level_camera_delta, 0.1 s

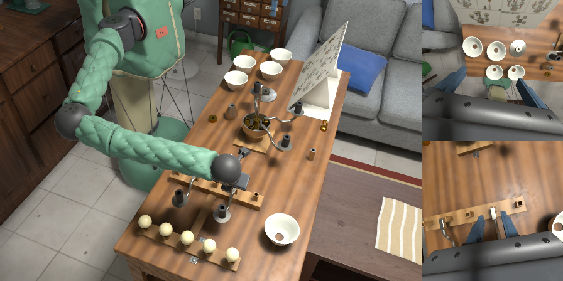R 88 988 760, 18 88 43, 93 0 -38, 36. L 304 747 1534, 0 100 0, -52 0 -85, 110. Camera 1101, 1 72 70, 100 -1 0

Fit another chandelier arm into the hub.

R500504501 L500500500500500500500
